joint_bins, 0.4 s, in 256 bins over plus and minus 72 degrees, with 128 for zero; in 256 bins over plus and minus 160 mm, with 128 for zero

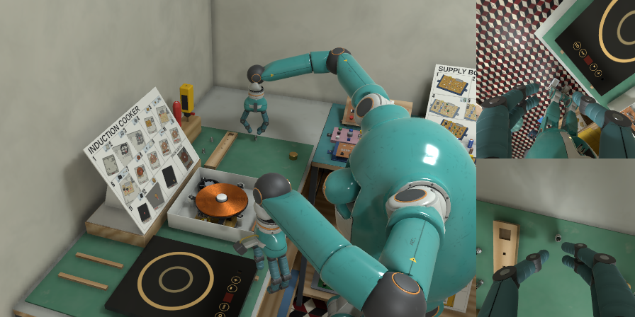R joints 48 98 -51 83 -79 74 -1, 404 -585 62, 1 -1 -100, -100 -2 -1, 19, tips 0 -19 145, 12 17 146, -12 17 146. L joints 83 93 -54 128 -72 93 -3, 345 293 199, 0 -1 -100, 50 -87 1, 51, tips 0 35 145, 12 -33 146, -12 -34 146. Torso joints 468. Base. Camera 366 1004 976, 5 -83 -55, -100 -7 1

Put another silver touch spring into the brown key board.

125 125 127 123 128 124 125 39 128 128 128 128 128 128 128 128 128 128 128 128 128 128 128 128 104 128 128 128 128 128 128 128 128 128 128 128 128 128
